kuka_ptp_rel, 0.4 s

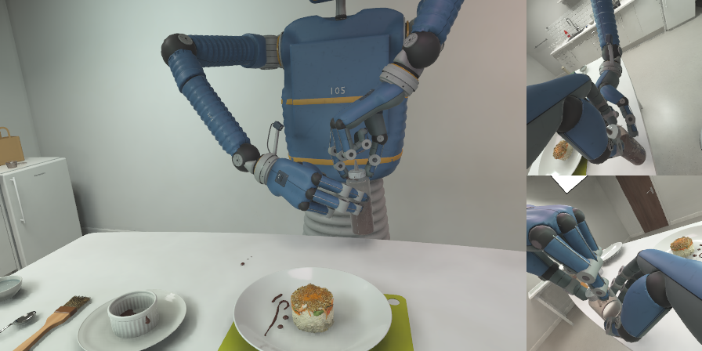R joints 94 24 39 96 -95 29 77, 596 91 136, -36 83 -43, 92 39 -1, 47, tips 23 40 197, 41 114 200, 11 111 199, -18 69 90. L joints 133 15 18 111 41 -18 -113, 582 102 206, 0 0 -100, -28 96 0, 18, tips 25 -45 198, 28 -106 200, 11 -72 101, -19 -69 90. Torso joints 462. Camera 1528 185 447, -91 -33 -25, -32 95 -7

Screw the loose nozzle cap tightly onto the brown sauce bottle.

R: PTP_REL {A1 0.03, A2 -0.03, A3 -0.04, A4 0.01, A5 0.05, A6 0.01, A7 -0.02}
R: GRIP(31.7)
R: SET_index({index_x 0.5, index_y -0.7, index_z 0.9})
L: GRIP(3.0)
